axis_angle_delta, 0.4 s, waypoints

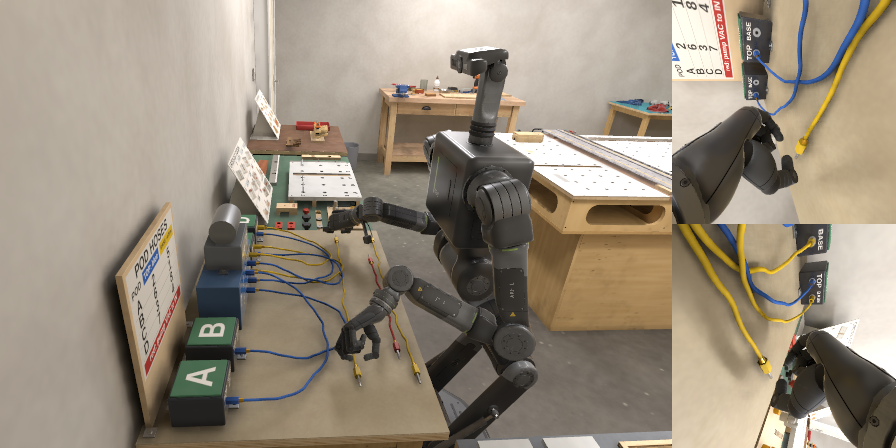R 310 -385 36, 0 -69 -72, 100 -1 0, 13, tips 17 28 106, 17 67 107, 7 44 74, -10 40 66, -22 39 59. L 323 308 37, 1 69 -72, -100 1 0, 13, tips 18 -27 106, 17 -66 107, 7 -44 74, -10 -40 66, -22 -39 60. Base. Camera 483 1093 784, -10 -90 -43, -99 9 5

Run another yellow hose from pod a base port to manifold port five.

right position: 0.2 0.0 0.0; thumb: 0.0 0.0 0.0; index: 0.0 0.0 0.0; middle: 0.0 0.0 0.0; ring: 0.0 0.0 0.0; little: 0.1 0.0 0.0
left position: 0.1 0.1 -0.1; rotation: -0.08 -0.08 0.99 0.2; gripper: 1.3; thumb: 0.0 0.0 0.0; index: 0.0 0.0 0.0; middle: 0.0 0.0 0.0; ring: 0.0 0.0 0.0; little: 0.0 0.0 0.0
base: 0.0 0.0 0.0
